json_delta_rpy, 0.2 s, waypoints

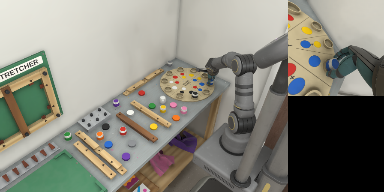R 410 -302 28, 0 0 -100, 29 -96 0, 46, tips 12 10 105, 18 68 106, 3 68 106. Base. Camera -206 893 1019, 54 -53 -65, -71 -70 -1

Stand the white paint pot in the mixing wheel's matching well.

{"arm": {"position": {"x": 0.1, "y": 14.1, "z": 50.0}, "grip": 0.62, "thumb": {"thumb_x": 1.0, "thumb_y": -2.0, "thumb_z": 0.0}, "index": {"index_x": 0.0, "index_y": 2.0, "index_z": 0.0}, "middle": {"middle_x": 0.0, "middle_y": 2.0, "middle_z": 0.0}}}
